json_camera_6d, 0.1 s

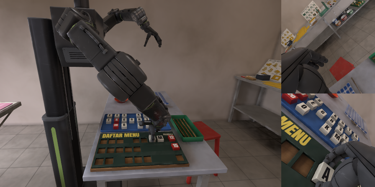R 57 220 744, -3 95 32, -5 -32 95, 31, tips 13 17 104, 20 60 105, 6 61 105, -9 36 47, -19 35 42. L 78 -314 963, -3 95 32, -99 1 -11, 81, tips 13 10 103, 18 -89 104, 3 -90 105, -11 -90 102, -24 -88 86. Base. Camera 482, 3 -95 -32
{"right": {"position": [0.057, 0.220, 0.744], "rotation": [-0.998, -0.014, -0.057, -0.050, -0.323, 0.945], "gripper": 0.031, "thumb": [0.013, 0.017, 0.104], "index": [0.020, 0.060, 0.105], "middle": [0.006, 0.061, 0.105], "ring": [-0.009, 0.036, 0.047], "little": [-0.019, 0.035, 0.042]}, "left": {"position": [0.078, -0.314, 0.963], "rotation": [0.110, 0.325, -0.939, -0.993, 0.005, -0.115], "gripper": 0.081, "thumb": [0.013, 0.010, 0.103], "index": [0.018, -0.089, 0.104], "middle": [0.003, -0.090, 0.105], "ring": [-0.011, -0.090, 0.102], "little": [-0.024, -0.088, 0.086]}, "base": [0.000, 0.000, 0.000]}

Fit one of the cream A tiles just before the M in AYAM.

{"right": {"position": [0.057, 0.221, 0.744], "rotation": [-0.998, -0.013, -0.057, -0.050, -0.322, 0.945], "gripper": 0.017, "thumb": [0.014, 0.032, 0.101], "index": [0.019, 0.052, 0.103], "middle": [0.005, 0.054, 0.103], "ring": [-0.009, 0.036, 0.046], "little": [-0.018, 0.035, 0.042]}, "left": {"position": [0.078, -0.314, 0.963], "rotation": [0.110, 0.324, -0.939, -0.993, 0.006, -0.114], "gripper": 0.081, "thumb": [0.013, 0.010, 0.103], "index": [0.018, -0.089, 0.104], "middle": [0.003, -0.090, 0.105], "ring": [-0.011, -0.090, 0.102], "little": [-0.024, -0.088, 0.086]}, "base": [0.000, 0.000, 0.000]}
